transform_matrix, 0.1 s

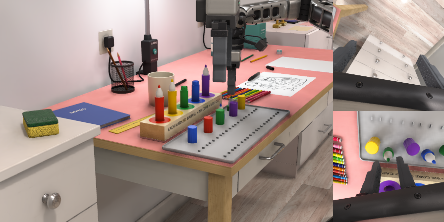R 398 -287 822, 0 0 -100, -1 100 0, 29. L 376 322 1022, 0 0 -100, 0 100 0, 110. Base. Camera 306 1178 1212, 18 -94 -30, -98 -19 -1
right matrix: -1.000 -0.010 -0.001 0.398 -0.010 1.000 -0.001 -0.287 0.001 -0.001 -1.000 0.822; gripper: 0.029
left matrix: -1.000 -0.001 0.000 0.376 -0.001 1.000 0.000 0.322 0.000 0.000 -1.000 1.022; gripper: 0.110
base: 0.000 0.000 0.000

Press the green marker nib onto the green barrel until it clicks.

right matrix: -1.000 -0.007 -0.002 0.399 -0.007 1.000 -0.001 -0.287 0.002 -0.001 -1.000 0.815
